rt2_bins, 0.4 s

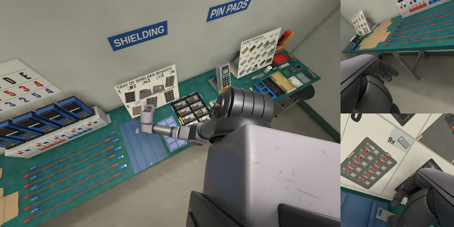R 427 -392 34, 0 0 -100, 34 -94 0, 4, tips 15 33 124, 22 60 125, 5 44 74, -11 40 66, -27 38 60. L 299 360 194, 0 0 -100, -100 0 0, 96, tips 15 12 123, 26 -105 124, 5 -106 125, -16 -106 122, -40 -102 103. Base. Head -76 66. Camera 175 -58 900, 10 -40 -91, -97 -24 0

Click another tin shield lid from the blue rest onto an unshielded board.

0 131 128 114 128 128 128 243 128 128 128 128 128 128 128 128 128 128 128 128 128 128 128 128 128 128 128 128 128 0 128 128 128 128 128 128 128 128 128 128 128 128 128 128 128 128 128 128 128 128
